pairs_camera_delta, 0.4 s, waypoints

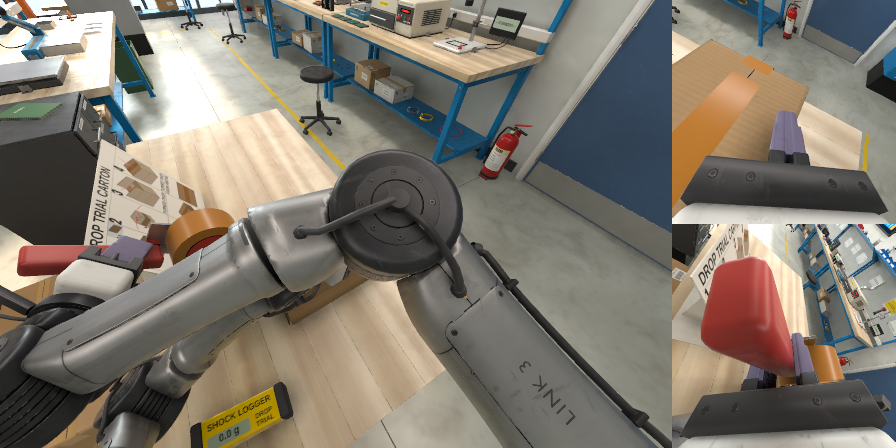R -285 44 343, -20 -51 84, 52 -78 -35, 22. L 23 40 501, 58 -22 78, 77 46 -45, 0. Base. Head -12 50. Camera 625, 0 -64 -77

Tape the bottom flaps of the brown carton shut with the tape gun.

R: position x=+12 y=+5 z=+16 rotation rx=+0.5 ry=+0.8 rz=-0.6 grip=-22 | L: position x=+0 y=+5 z=+5 rotation rx=-0.8 ry=-0.4 rz=+0.3 grip=+1 | head pan=-0.1 tilt=+0.0
